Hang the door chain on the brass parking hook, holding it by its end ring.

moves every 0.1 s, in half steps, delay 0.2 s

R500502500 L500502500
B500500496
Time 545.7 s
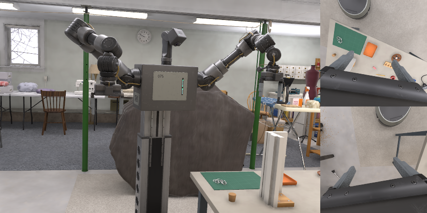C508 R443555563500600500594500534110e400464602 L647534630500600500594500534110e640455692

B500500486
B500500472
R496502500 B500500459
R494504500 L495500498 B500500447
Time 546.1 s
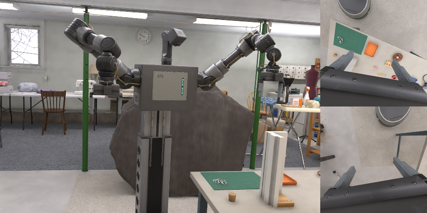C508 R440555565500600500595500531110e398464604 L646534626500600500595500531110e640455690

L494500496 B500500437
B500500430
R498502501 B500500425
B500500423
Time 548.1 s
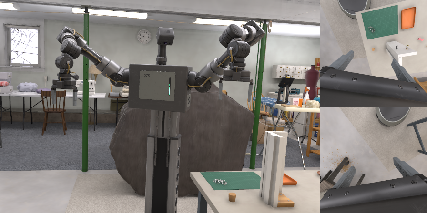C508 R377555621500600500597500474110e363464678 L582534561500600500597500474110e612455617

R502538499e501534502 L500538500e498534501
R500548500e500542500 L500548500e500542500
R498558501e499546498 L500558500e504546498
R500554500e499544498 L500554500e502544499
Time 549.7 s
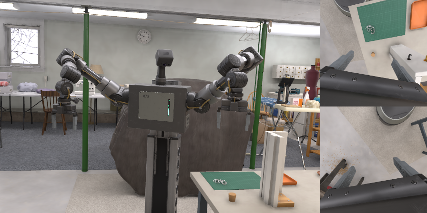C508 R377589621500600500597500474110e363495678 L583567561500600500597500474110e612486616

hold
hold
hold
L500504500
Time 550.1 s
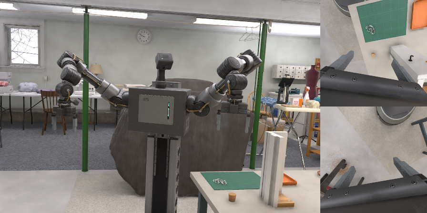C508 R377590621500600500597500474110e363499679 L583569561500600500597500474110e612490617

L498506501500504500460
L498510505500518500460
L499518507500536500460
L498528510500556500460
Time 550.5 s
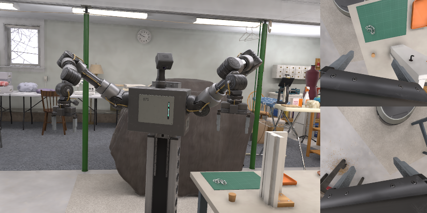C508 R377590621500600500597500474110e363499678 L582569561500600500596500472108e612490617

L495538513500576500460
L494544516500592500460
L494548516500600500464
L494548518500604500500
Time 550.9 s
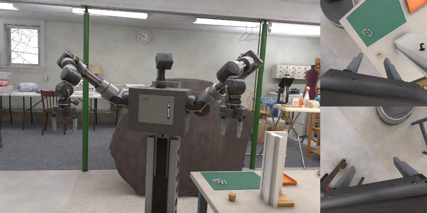C508 R377590621500600500597500474110e363499678 L582575564500600500574500433055e613491617

L493548518500604500500
L493550518500604500500
L492550516500604500500
L494548516500604500500
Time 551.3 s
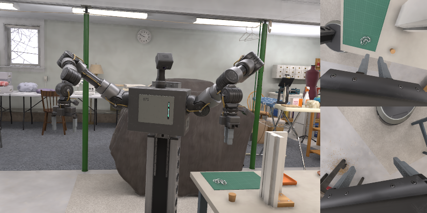C508 R377590621500600500597500474110e363499678 L580585567500600500508500400026e614492616

L494548518500604500500e508516488
L493548518501604502500e508516488
L493550518501604502500e503514486
L493548518500604500500e498512486
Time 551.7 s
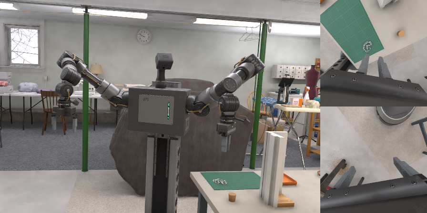C508 R377590621500600500597500474110e363499678 L579595571500600500438500422026e614495614

L493548518500604500500
L492548516500604500500
L494548516500604500500
L494548518498602501500e507528482
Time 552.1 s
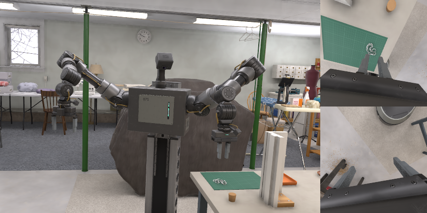C508 R377590621500600500597500474110e363499678 L577605575500600501401500486026e614498610

L494546518501598502500e518540481
L495540515501586502500e513534484
L497534512500570500500e503520486
L497522508500546500500
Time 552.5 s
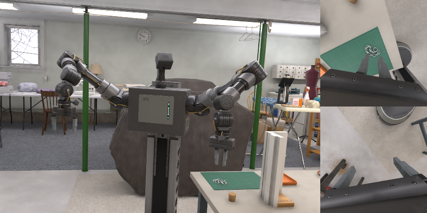C508 R377590621500600500597500474110e363499678 L576614578500600501417500555026e615504605

L495514504500528500500
hold
L500504500500504500500
hold
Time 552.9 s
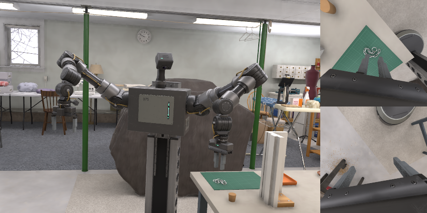C508 R377590621500600500597500474110e363499678 L575618580500600500437500578026e615508602

hold
hold
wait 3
L494524496498496501500
L486544493498492501500
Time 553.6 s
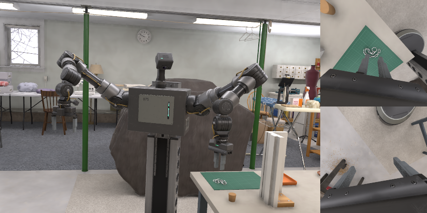C508 R377590621500600500597500474110e363499678 L575618579500600500438500578026e615508602

L483558490500492500500
L484558487500492500500
R500502500 L487546490500494500500
L491532495499496503500
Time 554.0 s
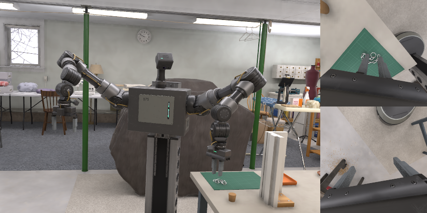C508 R377590621500600500597500474110e363499678 L573627578500600500434500575026e612512597

L497522499
L500520500
L501520502
L503518503
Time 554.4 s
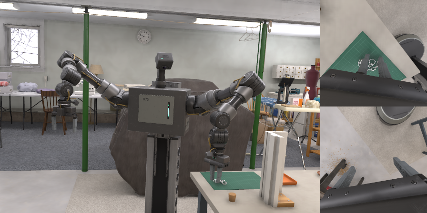C508 R377590621500600500597500474110e363499678 L571633577499600500432500574026e609517593

L508512508
L512506512
L514504513
L517504515
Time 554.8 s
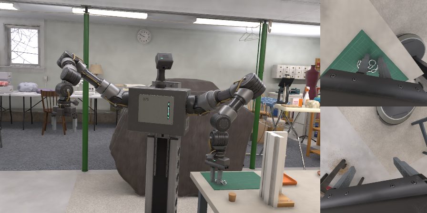C508 R377590621500600500597500474110e363499678 L572636577499600499432500574026e610519592

hold
L504504505
hold
hold
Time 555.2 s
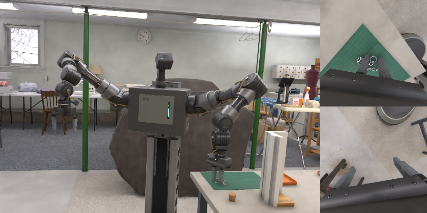C508 R377590621500600500597500474110e363499678 L574636579499600499432500574026e613520594

L501504502502500499493
hold
hold
L500504500500498500493
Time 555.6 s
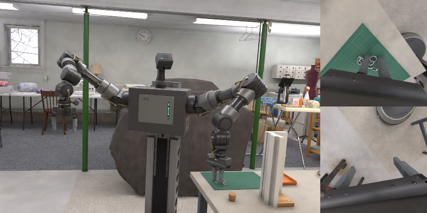C508 R377590621500600500597500474110e363499678 L574636580500600500432500574021e612520593

hold
L500504500500500500493
L500504500500500500504
hold
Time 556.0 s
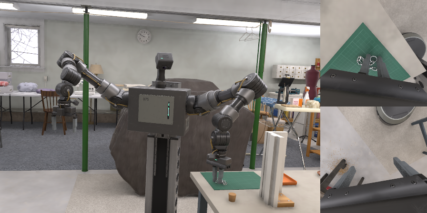C508 R377590621500600500597500474110e363499678 L574636580500600500432500573020e612520593

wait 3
L500486500
L502466499498496501500
L504448498498486501500
L506436500499476503500
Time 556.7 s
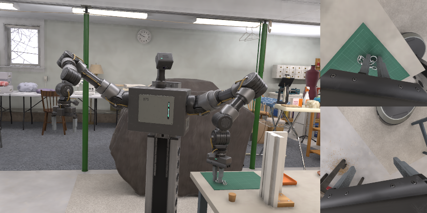C508 R377590621500600500597500474110e363499678 L574634580500600500432500573020e612519594

L507418497497466503500
L509404496496460502500
L510396498496458502500
L513398499496456502500
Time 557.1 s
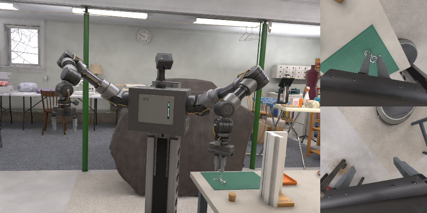C508 R377590621500600500597500474110e363499678 L576618579498600497419500558020e617510602

L517398495494456502500
L526398494493456503500
L541408489486458504500e536478580
L557418485480462504500
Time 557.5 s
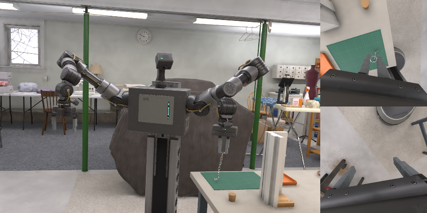C508 R377590621500600500597500474110e363499678 L579596578498600493405500531020e622498617

L573436482475470502500
L585452479472476501500
L592466476467480499500
L596472475464482498500
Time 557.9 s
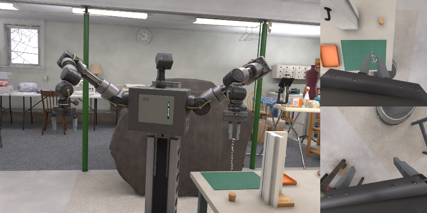C508 R377590621500600500597500474110e363499678 L591580576498597477400499506020e631497634

L597476477466484497500e551552570
L598476476466484497500e537540571
L595476477467484494500
L589476480469486494500
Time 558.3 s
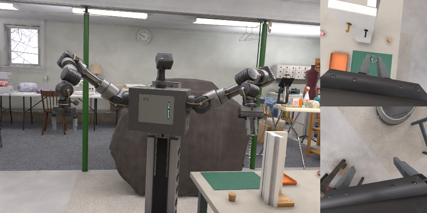C508 R377590621500600500597500474110e363499678 L611574571502589455400499493020e644509650

L572480485475488493500
L552488489482492494500
L527494493
L509498496497498499500
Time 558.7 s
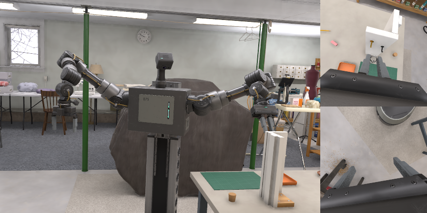C508 R377590621500600500597500474110e363499678 L627569567509578438401499484020e650518662

L500502500
hold
L502504499
L503506488
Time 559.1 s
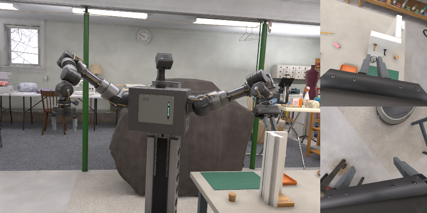C508 R377590621500600500597500474110e363499678 L630568566511577437402500483020e651519663

L503510477499500498500
L504514472
L505514472
L505514476
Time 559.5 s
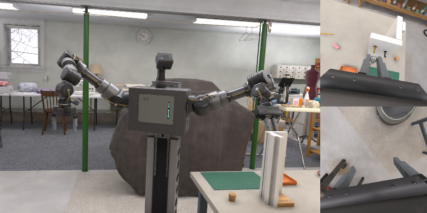C508 R377590621500600500597500474110e363499678 L630569563511577437401500483020e651519661

L504514483
L502516488
L501516493
L502518495
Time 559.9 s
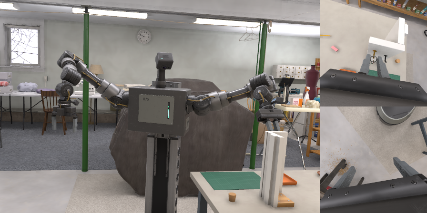C508 R377590621500600500597500474110e363499678 L631572559511577437401500483020e651521657

L500516496
L500514496
L500514496
hold
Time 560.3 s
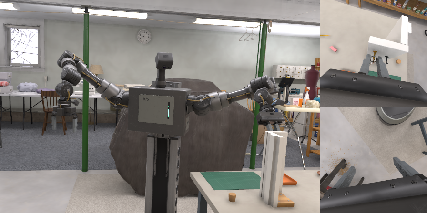C508 R377590621500600500597500474110e363499678 L631575557511577437402500483020e652523655

hold
hold
L500502500500500500520
hold
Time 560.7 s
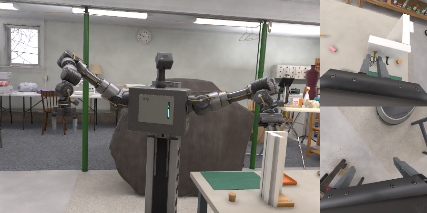C508 R377590621500600500597500474110e363499678 L631576557511577437402500483020e652524654

hold
hold
L499500503
L498492510
